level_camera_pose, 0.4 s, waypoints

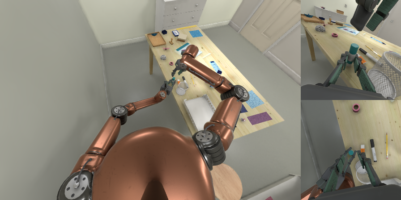R 225 677 592, -7 97 24, 96 0 29, 49. L 220 796 600, 52 29 80, 84 -1 -54, 21. Camera 1576, 0 90 44, 100 0 0
R556669398493597524596500529049 L555699400552529580584499446021

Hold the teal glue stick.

R556677400 L555692400552529580584499446000
